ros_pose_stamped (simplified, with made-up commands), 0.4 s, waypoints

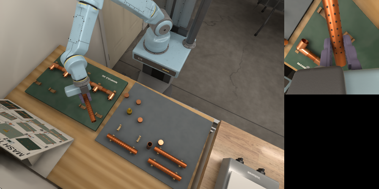R 624 -99 117, 26 33 -91, 79 -62 0, 20. Base. Camera 873 254 883, -45 -17 -88, -46 89 7
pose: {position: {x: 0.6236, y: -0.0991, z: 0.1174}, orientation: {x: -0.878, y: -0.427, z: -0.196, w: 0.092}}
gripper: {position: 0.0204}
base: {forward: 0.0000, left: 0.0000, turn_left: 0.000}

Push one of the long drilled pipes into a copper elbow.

pose: {position: {x: 0.6098, y: -0.2489, z: 0.1163}, orientation: {x: -0.949, y: -0.231, z: -0.210, w: 0.050}}
gripper: {position: 0.0000}
